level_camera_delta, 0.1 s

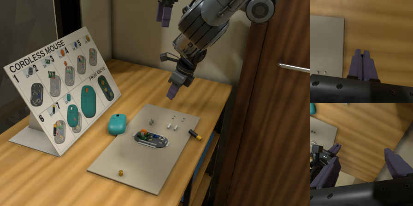R 49 360 1237, -8 99 -11, -18 9 98, 94. L 95 598 1083, -29 94 19, 48 -2 87, 5. Base. Camera 646, 3 51 86, 100 -5 0

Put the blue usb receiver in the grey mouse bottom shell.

R500500499 L489481463504499496501 B500500500
